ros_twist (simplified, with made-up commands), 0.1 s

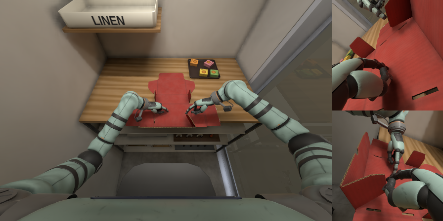R 409 -158 882, -34 16 -93, 42 91 0, 0, tips 27 66 79, 25 91 102, 5 34 53. L 459 43 821, 5 -13 -99, -36 92 -14, 0, tips 28 -66 79, 24 -92 102, 4 -34 54. Base. Head 0 52. Camera 112 -1 1390, 54 0 -84, 0 -100 0

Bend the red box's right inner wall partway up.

right_twist: {linear: {x: 0.030, y: -0.071, z: 0.121}, angular: {x: 0.10, y: 0.00, z: -0.18}}
right_gripper: {position: 0.000}
right_thumb: {thumb_x: 0.000, thumb_y: 0.000, thumb_z: 0.000}
right_index: {index_x: 0.000, index_y: 0.000, index_z: 0.000}
right_middle: {middle_x: 0.000, middle_y: 0.000, middle_z: 0.000}
left_twist: {linear: {x: 0.000, y: 0.000, z: 0.000}, angular: {x: 0.00, y: 0.00, z: 0.00}}
left_gripper: {position: 0.000}
left_thumb: {thumb_x: 0.000, thumb_y: 0.000, thumb_z: 0.000}
left_index: {index_x: 0.000, index_y: 0.000, index_z: 0.000}
left_middle: {middle_x: 0.000, middle_y: 0.000, middle_z: 0.000}
cmd_vel: {linear: {x: 0.000, y: 0.000}, angular: {z: 0.00}}
head: {pan: 0.00, tilt: 0.00}
